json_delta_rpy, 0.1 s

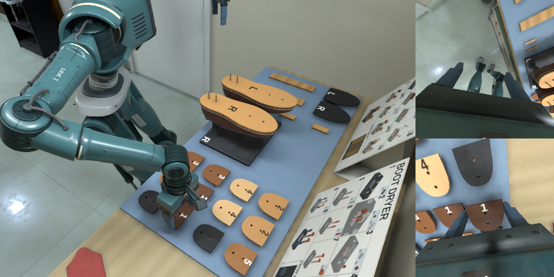R 269 -511 54, 0 0 -100, -56 -83 0, 78. L 378 230 280, 1 1 -100, 30 -95 0, 92. Base. Camera 348 -972 786, -1 72 -70, 100 1 0

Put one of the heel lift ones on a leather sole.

{"right": {"position": {"x": 3.5, "y": 11.0, "z": 16.4}, "grip": 0.65}}
